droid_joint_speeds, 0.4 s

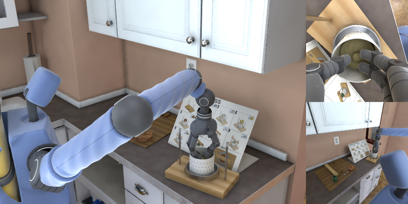R joints 151 43 -136 107 -77 40 -26, 688 -350 1041, 1 7 -100, -98 22 0, 17, tips 0 -25 177, 15 15 177, -15 14 177. Torso joints 446. Base. Camera 30 -1475 1826, 34 86 -39, 93 -38 -3

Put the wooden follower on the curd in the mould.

[0.05, -0.05, 0.02, -0.09, -0.09, 0.09, -0.09, 0.88, 0.000, 0.007, 0.002, 0.000, 0.005, 0.000, 0.000, 0.012, 0.003, 0.000, 0.000, 0.000, 0.000]
